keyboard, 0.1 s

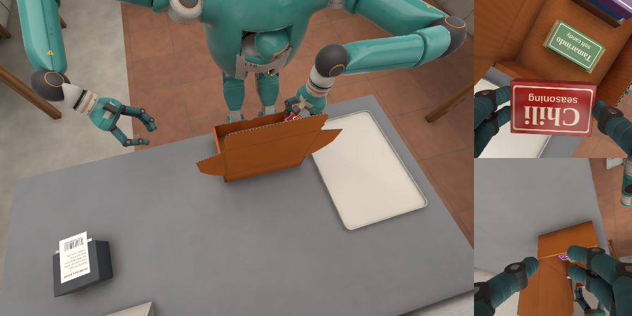R -270 563 324, 65 75 -11, 16 1 99, 29, tips 0 -24 145, 12 23 146, -12 23 147. L 190 613 388, -10 99 -9, -65 1 76, 78, tips 0 47 145, 12 -48 147, -12 -48 146. Base. Camera 753, -1 92 40, 100 1 0

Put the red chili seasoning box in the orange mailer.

L> a11 s3 e4 x15
